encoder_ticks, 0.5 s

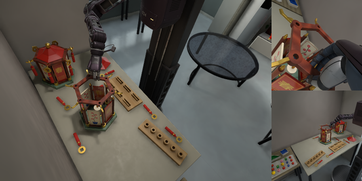R joints 47 32 -73 111 33 -57 29, 445 27 266, 9 6 -99, 65 75 10, 14, tips 13 24 104, 20 51 105, 5 50 105, -9 36 47, -18 35 42. Torso joints 881. Base. Camera 693 555 910, -45 -43 -78, -79 60 12
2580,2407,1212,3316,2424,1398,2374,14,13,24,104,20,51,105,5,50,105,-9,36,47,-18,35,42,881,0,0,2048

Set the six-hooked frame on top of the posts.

2579,2414,1213,3319,2425,1403,2372,0,16,45,97,18,40,101,5,40,100,-9,36,47,-18,35,42,881,1,1,2048
